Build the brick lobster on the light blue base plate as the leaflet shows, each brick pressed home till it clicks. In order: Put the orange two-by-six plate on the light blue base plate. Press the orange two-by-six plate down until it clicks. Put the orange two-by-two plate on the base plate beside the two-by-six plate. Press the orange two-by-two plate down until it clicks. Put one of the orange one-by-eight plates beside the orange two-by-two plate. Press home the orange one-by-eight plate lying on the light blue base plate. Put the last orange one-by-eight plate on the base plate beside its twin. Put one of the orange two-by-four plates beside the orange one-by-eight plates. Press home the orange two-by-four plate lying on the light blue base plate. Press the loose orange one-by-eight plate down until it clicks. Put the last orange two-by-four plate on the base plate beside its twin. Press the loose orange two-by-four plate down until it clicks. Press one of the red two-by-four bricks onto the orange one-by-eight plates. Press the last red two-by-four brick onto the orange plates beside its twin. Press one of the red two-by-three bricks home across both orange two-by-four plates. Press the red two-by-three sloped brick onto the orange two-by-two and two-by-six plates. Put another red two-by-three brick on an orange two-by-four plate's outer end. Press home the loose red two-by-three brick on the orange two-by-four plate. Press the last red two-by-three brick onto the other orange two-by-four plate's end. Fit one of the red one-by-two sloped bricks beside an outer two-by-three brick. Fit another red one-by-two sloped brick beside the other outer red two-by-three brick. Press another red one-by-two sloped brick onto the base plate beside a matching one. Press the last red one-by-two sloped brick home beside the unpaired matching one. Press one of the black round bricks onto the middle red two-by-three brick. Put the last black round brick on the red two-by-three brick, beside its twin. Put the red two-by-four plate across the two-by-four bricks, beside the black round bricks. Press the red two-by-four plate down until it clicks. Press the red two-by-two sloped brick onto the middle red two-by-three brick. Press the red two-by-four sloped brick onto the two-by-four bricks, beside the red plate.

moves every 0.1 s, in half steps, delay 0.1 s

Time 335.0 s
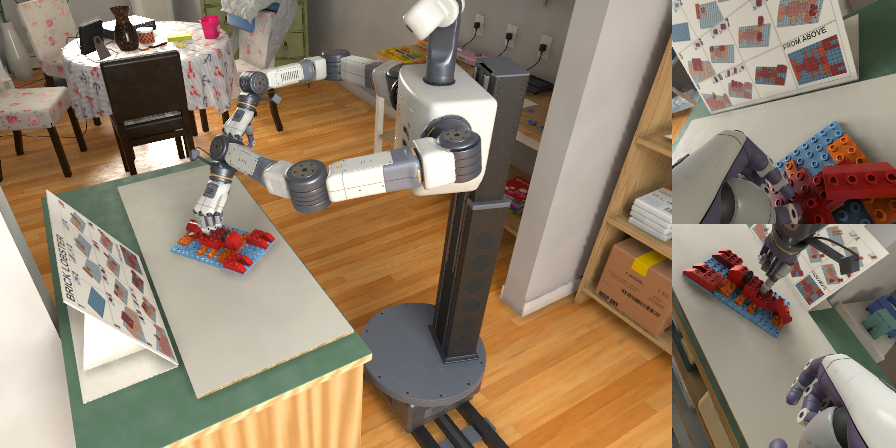C535 R420689609500600500450500414021t517522607i517572608m506544574r490540566l479539560e494643682 L408705530501600501542499591000t515463625i516443626m506456574r490460566l478461560e479650496

L501474502e498478499
L501476502e498482499
Le499490498
hold
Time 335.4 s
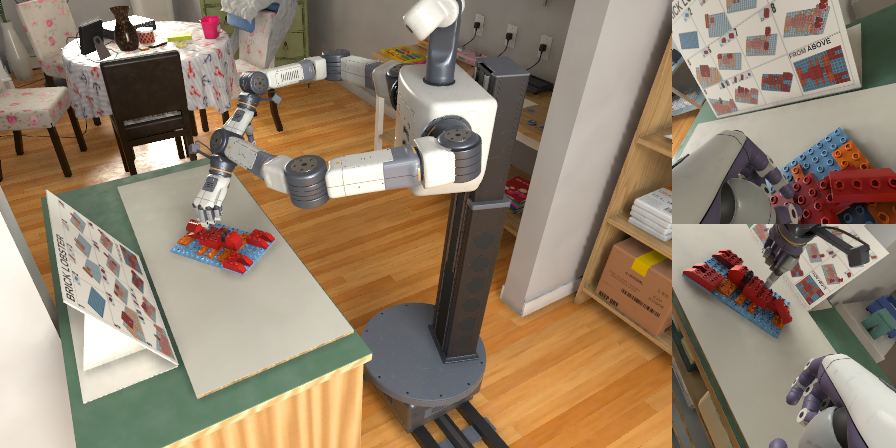C535 R420689609500600500450500414021t517522607i517572608m506544574r490540566l479539560e494643682 L408700531500600500542500591000t515463625i516443626m506456574r490460566l478461560e478647496

L499500498
hold
hold
L500488500t500502500i500497500
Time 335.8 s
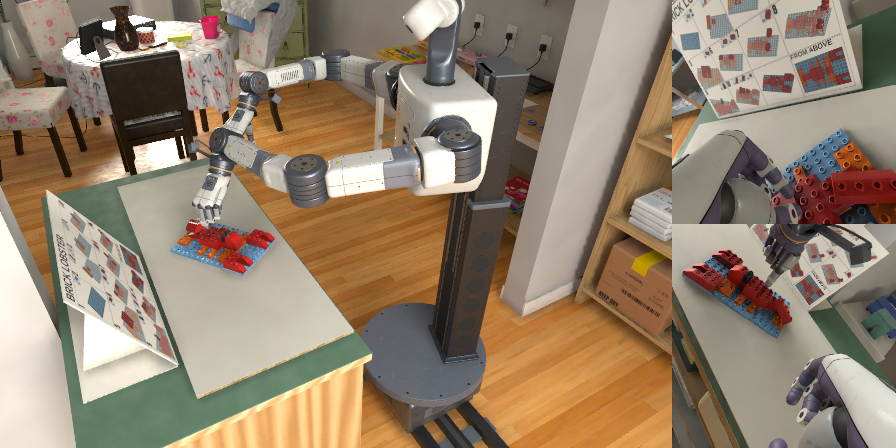C535 R420689609500600500450500414021t517522607i517572608m506544574r490540566l479539560e494643682 L408699530500600500542500591000t515463625i516443626m506456574r490460566l478461560e478646496

L500478500t500514500i499486500
L500474500t500526500i499477500
L500480500t500532500i499469500
L500488500
